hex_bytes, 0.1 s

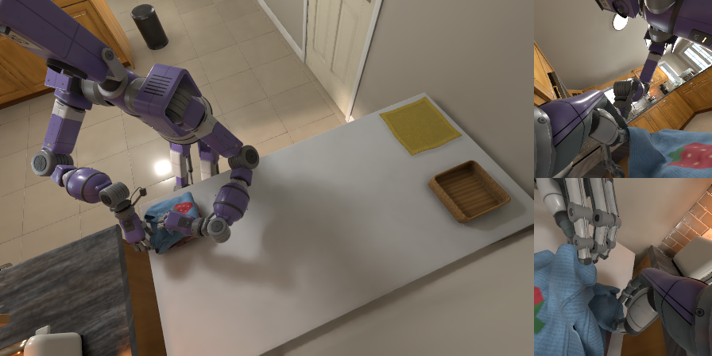R -532 950 263, 6 100 -6, 31 -7 -95, 30, tips 15 25 124, 21 70 125, 4 70 125, -12 71 122. L -447 874 308, -78 61 13, 60 79 -12, 0, tips 13 -41 125, 20 -54 126, 4 -46 125, -13 -47 122. Base. Camera 1833, -8 88 47, 100 9 0

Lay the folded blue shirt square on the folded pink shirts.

8017FE81D8098027F7AD7800800800800800800800800800800800800800800800800800800FFF800800800800800800800800800800800800800800800
